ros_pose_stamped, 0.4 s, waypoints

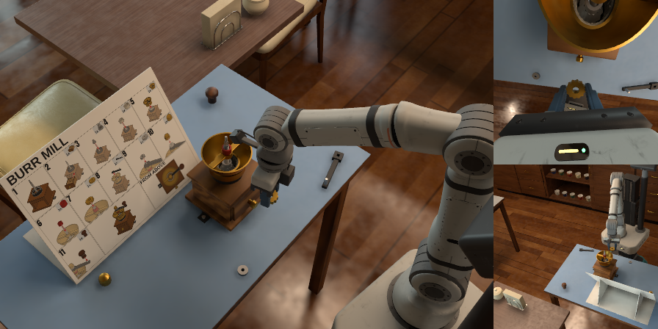R 417 166 134, 1 1 -100, 39 -92 0, 36. Camera -115 705 1245, 45 -40 -80, -65 -76 1
pose: {position: {x: 0.4174, y: 0.1658, z: 0.1336}, orientation: {x: -0.981, y: -0.196, z: -0.004, w: 0.002}}
gripper: {position: 0.0357}

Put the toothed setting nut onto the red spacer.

pose: {position: {x: 0.4545, y: 0.1763, z: 0.2252}, orientation: {x: -0.913, y: -0.407, z: -0.002, w: 0.001}}
gripper: {position: 0.0239}
